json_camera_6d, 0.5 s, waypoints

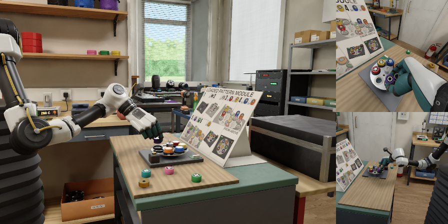R -42 97 929, 38 80 47, 67 11 -74, 14, tips 15 26 124, 15 66 125, 7 44 63, -10 42 56, -22 42 51. Base. Camera 317, 1 -99 -14
{"arm": {"position": [-0.042, 0.097, 0.929], "rotation": [0.642, -0.590, 0.489, 0.666, 0.114, -0.737], "gripper": 0.014, "thumb": [0.015, 0.026, 0.124], "index": [0.015, 0.066, 0.125], "middle": [0.007, 0.044, 0.063], "ring": [-0.010, 0.042, 0.056], "little": [-0.022, 0.042, 0.051]}, "base": [0.000, 0.000, 0.000]}

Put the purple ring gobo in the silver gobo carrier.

{"arm": {"position": [-0.041, 0.114, 0.931], "rotation": [0.642, -0.591, 0.489, 0.666, 0.114, -0.737], "gripper": 0.000, "thumb": [0.016, 0.034, 0.122], "index": [0.016, 0.059, 0.124], "middle": [0.007, 0.045, 0.063], "ring": [-0.011, 0.042, 0.056], "little": [-0.021, 0.041, 0.052]}, "base": [0.000, 0.000, 0.000]}
